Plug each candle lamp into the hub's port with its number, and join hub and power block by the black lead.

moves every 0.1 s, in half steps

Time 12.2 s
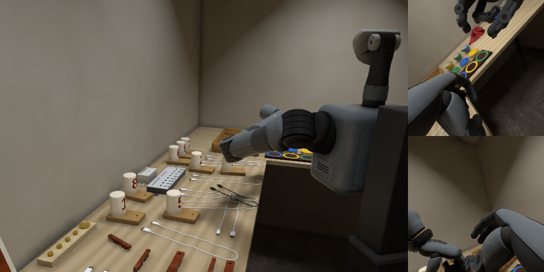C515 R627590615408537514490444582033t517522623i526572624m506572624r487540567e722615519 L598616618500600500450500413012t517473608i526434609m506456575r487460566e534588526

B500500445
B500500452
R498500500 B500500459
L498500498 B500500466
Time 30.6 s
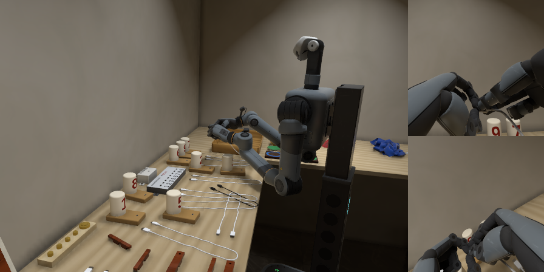C515 R519606656431546444436497576000t517541623i524551624m506555625r487541558e645630649 L514609653449547572572569507000t516462607i524449608m506455564r486457556e593630543

Rr500501499
Lt504490495
Lt504489495i499510494
hold
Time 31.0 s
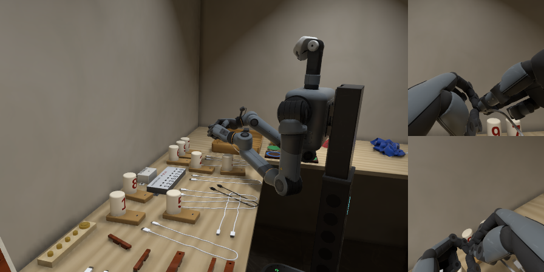C515 R519606656431546444436497576000t517541623i524551624m506555625r487542557e645630649 L514609652449547572572569507000t516462608i524450608m506455564r486457556e593630543

Lt502494497i500505497
Lt500501500i500501500
Li500499500
Lt500502500i500499500
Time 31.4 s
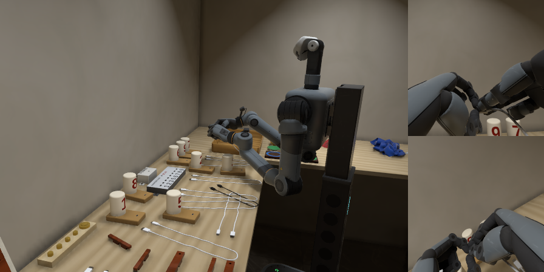C515 R519606656431546444436497576000t517541623i524551624m506555625r487542557e645630649 L514609652449547572572569507000t516464608i524448609m506455564r486457556e593630543

Lt500502499i500498499
Lt500503500i500497500
Lt501508500i501489500m500501504r500501504
Li501486500m500500506r500503506
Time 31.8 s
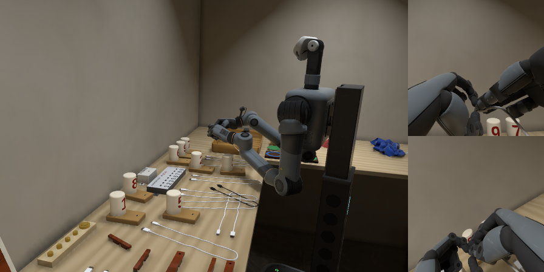C515 R519605656431546444436497576000t518541623i524551624m506555625r487542557e645630649 L515609653449547572572569507003t516469608i525443607m506456566r487458558e593630543

Lt501504500i501486501m500500506r500502507
Li501489502m500500506r500501506
L502496498i501492502m500501505r500500504
L505494487i500498501r500500503e497498484
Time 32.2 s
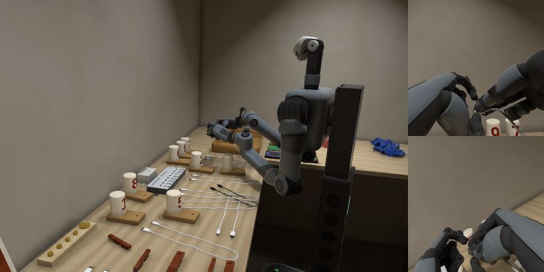C515 R519606655431546444435497576000t518541623i524551624m506555625r487542557e645630649 L515609652449546572572569507012t517471608i526430609m506456573r487460565e593630543

L508492474i500504500m500500502e488496466
L509490465i499506500e480494455
L508492470e483496463
Le492498481
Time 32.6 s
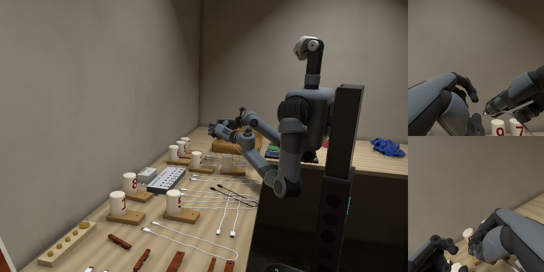C515 R519606655431546444435497576000t518541623i524551624m506555625r487542557e645630649 L517607646449546572572569507009t517472608i526435609m506456574r487460567e590630535

hold
hold
L500500500
R500494510503498503500e505498521 Lt500504500i500497500
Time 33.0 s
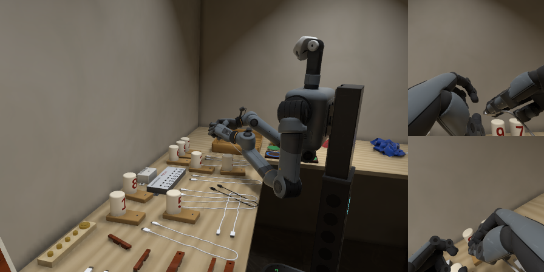C515 R519606656431546444435497576000t518541623i524551624m506555625r487542557e645630649 L517607646449547572572569507009t517472608i526435609m506456574r487460567e590629534

R500484529508494510500e509494551
R500474545514490517500 L495508503496504499500
R499472551519486522500 L486522509485512499500
R500470553522484526500 L478530513475518497500
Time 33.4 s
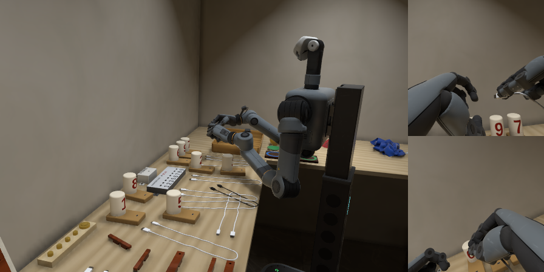C515 R519600665430543443431479569000t518541623i524551624m506555625r487542557e647628662 L515610647453552571573569498014t517475608i526433609m506456574r487460567e588629534

R498470556525482529500 L476532512469524497500
R498468556525482531500 L476532512464528496500
R500468555523484530500 L476534513460530495500e378462466
R500470553520486524500 L477534515457534493500
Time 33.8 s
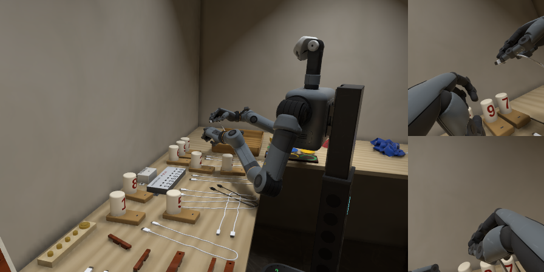C515 R518593677429539442430452553000t518541623i524551624m506555625r487542557e653619682 L510618650469572562570561464014t517475608i526433609m506456574r487460567e569625529

R499472549516490519500 L479534515457534493500
R500480537509494512500 L478532513457534493500
R502490518503496505500 L478532513456534494500
L478532513456534494500
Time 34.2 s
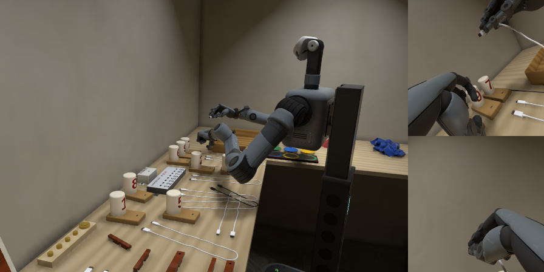C515 R518590683428537441432443547000t518541623i524551624m506555625r487542557e656607697 L506626652486590541559541431014t517475608i526433609m506456574r487460567e542609526

L478534513457534493500
L479536515459532493500
L481536515459530493500
L483536514464526494500
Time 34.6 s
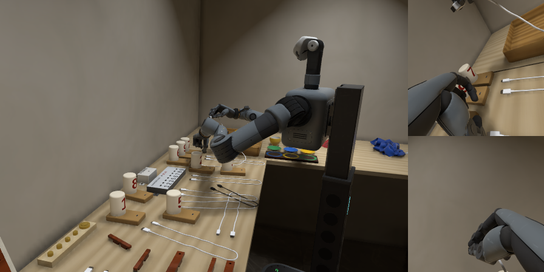C515 R518590683428537441432444547000t518541623i524551624m506555625r487542557e656606697 L501634655497599514542514410014t517475608i526433609m506456574r487460567e526592534

L485536514470524496500
L490540510479518497500
L495546505487510497500
L498540500494504499500
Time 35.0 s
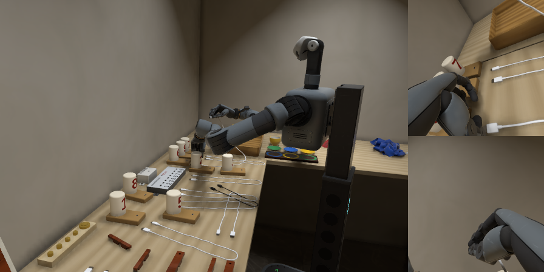C515 R518590683429537441432444547000t518541623i524551624m506555625r487542557e656606697 L499642656500600501532501405014t517475608i526433609m506456574r487460567e522588543

hold
L500504500
hold
R500500500
L509502496499496504500t501495500i500505500
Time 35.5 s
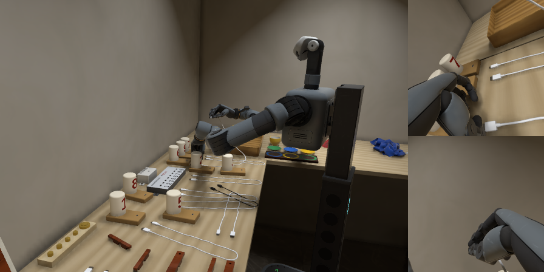C515 R518590683429537440432444547000t518541623i524551624m506555625r487542557e656606697 L499644656500600500531500405014t517475608i526433609m506456574r487460567e522589544

L524504487498488511500
L533508480496482519500
L534510480495476524500t500498500
L531518485497476521500t500502500
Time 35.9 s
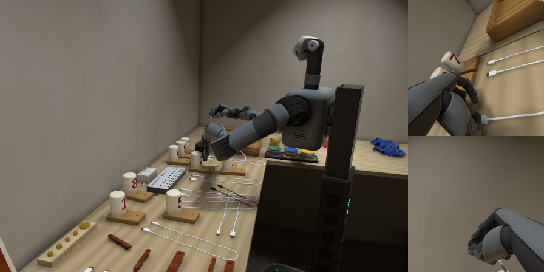C515 R518590683429537440432444547000t518541623i524551624m506555625r487542557e656606697 L503645653490599497541502409007t518471608i525437609m506456574r487460567e526594541

L523528491498482517500t500500499i500503499r500500499
L513534495497490513500t499500500i500501500r500500501
L505532497t500498499i500502499r500500499e507512505
L502524498t500499501i500499501r500500501e502504502
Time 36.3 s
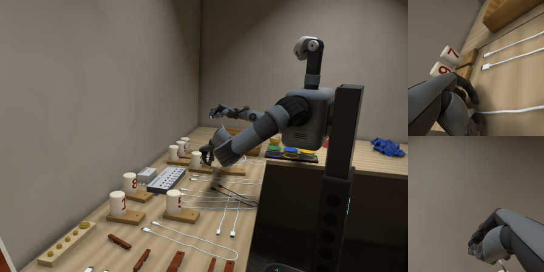C515 R518590683429537440432444547000t518541623i524551624m506555625r487542557e656606697 L507652651479597493551505414006t517471607i525439608m506456574r487460567e529599542

Lt500499500e500500502
hold
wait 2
L500500500
L500502500
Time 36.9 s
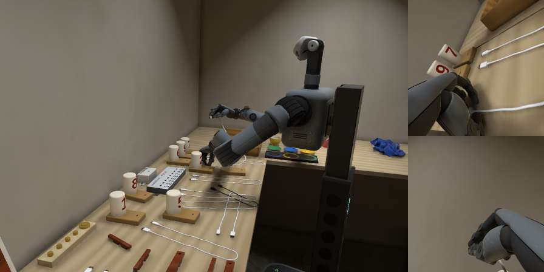C515 R518590683429537440432444547000t518541623i524551624m506555625r487542557e656606697 L507653651479597493550505414006t517469607i525438609m506456574r487460567e529599542

L500504500500498500500
hold
L500502500t500496500i499505499
hold
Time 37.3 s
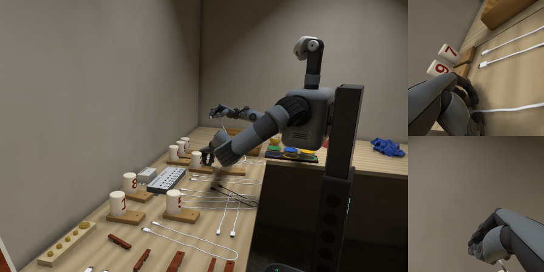C515 R518590683429537440432444547000t518541623i524551624m506555625r487542557e656606697 L507654651479597493551505414004t517469607i525439609m506456574r487460567e529600542

Lt500496500i499505500
Lt500497500i500504500
Li500504500
Lt500497500i500505500
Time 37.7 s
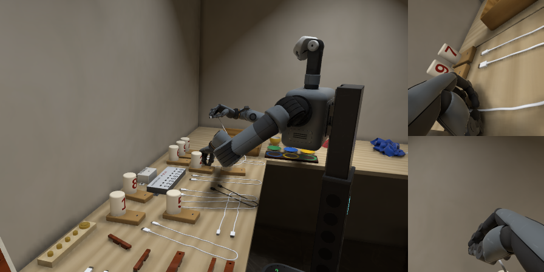C515 R518590683429537440432444547000t518541623i524551624m506555625r487542557e656606697 L507654651479597493551505414000t517464607i525446609m506456574r487460567e529600542

Lt500497500i500505500
L500502500t500496500i500504500
Lt500496500i500504499
Lt500498500i500504499
Lt501497498i500503498r500500499
Lt501494497i500506496m500500497r500500497
